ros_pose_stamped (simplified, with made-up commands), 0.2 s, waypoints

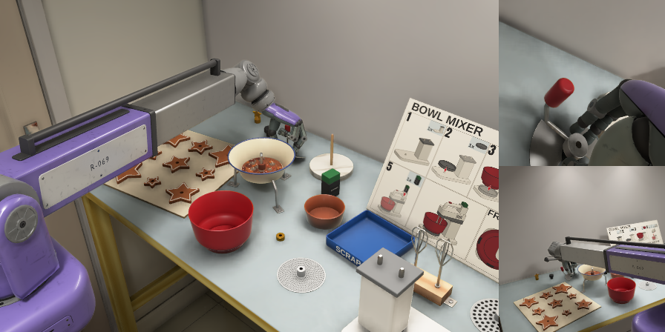R 835 100 881, -21 -20 -96, 73 -68 -2, 23, tips 15 29 121, 24 67 123, 6 66 123, -8 29 65, -17 31 57. Base. Camera -107 -759 1683, 57 61 -56, 71 -71 -5
pose: {position: {x: 0.8348, y: 0.0995, z: 0.8814}, orientation: {x: 0.906, y: 0.397, z: -0.139, w: 0.049}}
gripper: {position: 0.0227}
thumb: {thumb_x: 0.0149, thumb_y: 0.0292, thumb_z: 0.1215}
index: {index_x: 0.0240, index_y: 0.0674, index_z: 0.1226}
middle: {middle_x: 0.0063, middle_y: 0.0663, middle_z: 0.1226}
ring: {ring_x: -0.0078, ring_y: 0.0285, ring_z: 0.0648}
little: {little_x: -0.0172, little_y: 0.0309, little_z: 0.0568}
base: {forward: 0.0000, left: 0.0000, turn_left: 0.000}

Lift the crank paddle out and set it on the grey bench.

pose: {position: {x: 0.8359, y: 0.1005, z: 0.8849}, orientation: {x: 0.907, y: 0.394, z: -0.140, w: 0.049}}
gripper: {position: 0.0299}
thumb: {thumb_x: 0.0149, thumb_y: 0.0256, thumb_z: 0.1215}
index: {index_x: 0.0240, index_y: 0.0706, index_z: 0.1226}
middle: {middle_x: 0.0063, middle_y: 0.0696, middle_z: 0.1226}
ring: {ring_x: -0.0078, ring_y: 0.0286, ring_z: 0.0678}
little: {little_x: -0.0172, little_y: 0.0309, little_z: 0.0588}
base: {forward: -0.0001, left: 0.0000, turn_left: 0.000}
